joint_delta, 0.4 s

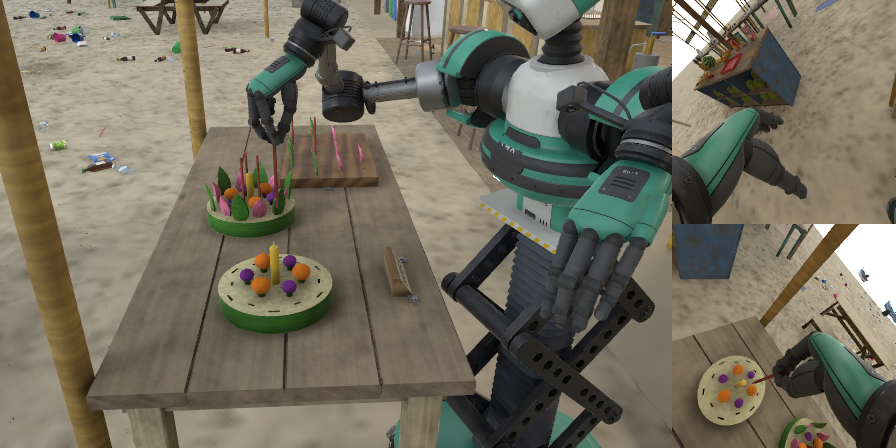R joints 77 40 -41 112 55 -105 44, 510 -149 301, 1 0 -100, 99 10 1, 0, tips 15 39 124, 24 49 125, 6 51 125, -10 40 63, -22 39 58. L joints 83 113 -52 136 86 -78 47, 350 401 281, -1 0 -100, -94 -34 0, 96, tips 15 12 123, 21 -106 124, 4 -106 125, -13 -107 122, -28 -104 102. Torso joints 259. Base. Camera 789 763 612, -35 -82 -45, -92 40 0

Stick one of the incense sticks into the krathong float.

R412573436587425552632500t500501499i500499500m500499499r500500500l500500500 L500501500500500501499500 B500500500
